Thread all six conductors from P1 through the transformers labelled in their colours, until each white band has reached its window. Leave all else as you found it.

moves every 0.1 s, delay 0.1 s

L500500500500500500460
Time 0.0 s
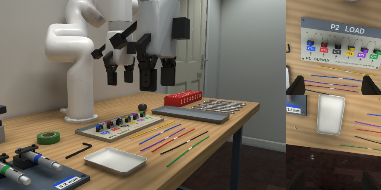C509 R507515368500600500545500589089e406431337 L481520441500600500545500589089e430445534

R497500494 L503502500500496500460
R492500484 L507506500500489500460
R485500467 L516512500500477500460
R477500453 L525519501500463500460
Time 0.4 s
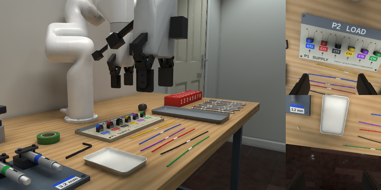C509 R503515361500600500545500589089e402428335 L484523441500600500530500595068e430440530

R477500452 L532524501500452500460
R481500463 L536527501499446499462
R488500480 L537528501499446499500
L535527501499448499500
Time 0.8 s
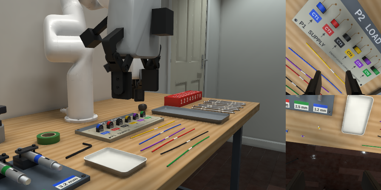C509 R495515346500600500545500589089e394424331 L498533441499600500460499592032e433425510

R499500498 L529522501500457499500
L520515500500471499500
L511508500499484499500
hold
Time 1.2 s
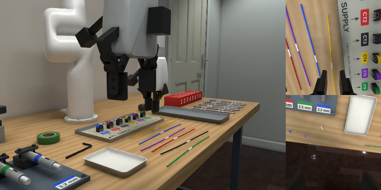C509 R495515345500600500545500589089e394423331 L506540441499600500424499565021e439420495

hold
L500500500500500499500
hold
hold
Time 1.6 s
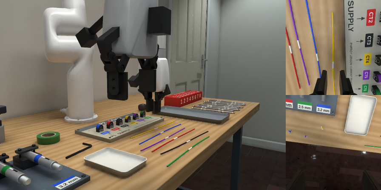C509 R495515345500600500545500589089e394424331 L507540441500600500423500564021e439420495

L496519494500500500493
L493537490
L491539491
L497527494
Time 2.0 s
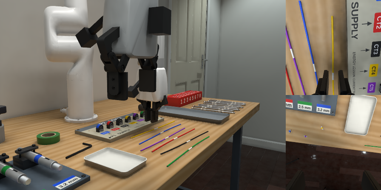C509 R495515345500600500545500589089e394424331 L505551438500600500423499564014e446418482

L498517498
L499510500
hold
hold
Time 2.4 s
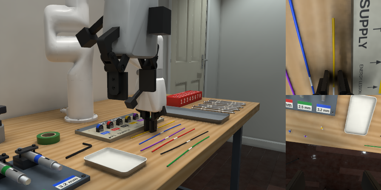C509 R495515345500600500545500589089e394424331 L504556438500600500423500564014e448418476

hold
L500501500500500500492
hold
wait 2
L500501500
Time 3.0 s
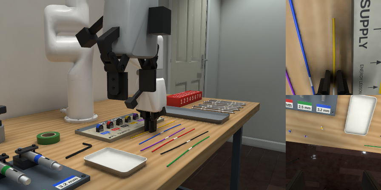C509 R495515345500600500545500589089e394424331 L504556438500600500423500564004e448418476

hold
hold
hold
L499491500
L500480499500498500500
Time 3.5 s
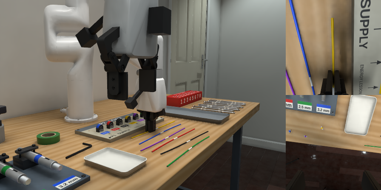C509 R495515345500600500545500589089e394424331 L504555438500600500423500564003e448418478

L505469498500488500500
L508468497500477500500
L514477495500463500500
L516490494500453501500
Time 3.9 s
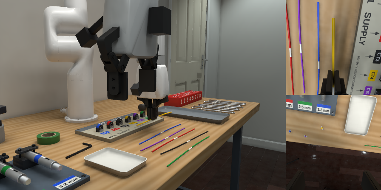C509 R495515345500600500545500589089e394424331 L507544436501600500407501537003e442418488

L518498492500447501500
L519500493500445500500
L519500492500444500500
L519501493500445500500
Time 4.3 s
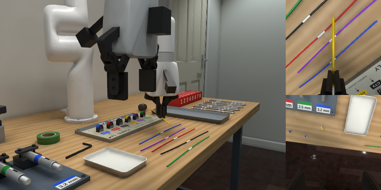C509 R495515345500600500545500589089e394424331 L515543434500600500408500462003e446418478

L515506493500453500500
L512511496500464500500
L507512497500478500500
L504510499500489499500
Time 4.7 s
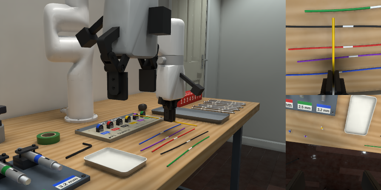C509 R495515345500600500545500589089e394424331 L520547431499600500440500420003e450419470

L501506500
L500503500
hold
L500500500
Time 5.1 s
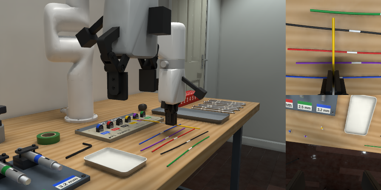C509 R495515345500600500545500589089e394424331 L520548431500600500443500418003e451419468

hold
L499500501
L498500502
L496500503
L496500503
